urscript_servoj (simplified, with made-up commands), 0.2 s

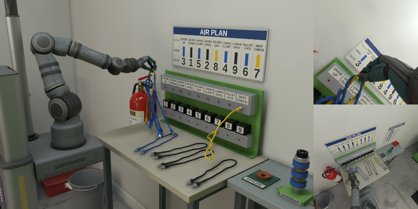R joints -122 29 -128 135 -22 -30 41, 520 30 1176, 77 1 -63, 63 1 77, 0, tips 13 32 106, 19 44 106, 3 44 106. Torso joints 554. Base. Camera -355 -1158 1426, 58 77 -28, 80 -60 0
servoj([-2.1225, 0.5024, -2.2318, 2.3621, -0.3767, -0.5307, 0.7168])
rq_move(255)
set_thumb([0.013, 0.032, 0.106])
set_index([0.019, 0.044, 0.106])
set_middle([0.003, 0.044, 0.106])
set_torso([0.554])
set_base([0.000, 0.000, 0.0000])

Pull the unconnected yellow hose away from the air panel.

servoj([-2.1238, 0.5027, -2.2334, 2.3619, -0.3782, -0.5295, 0.7179])
set_thumb([0.020, 0.082, 0.072])
set_index([0.014, 0.013, 0.085])
set_middle([0.005, 0.026, 0.095])
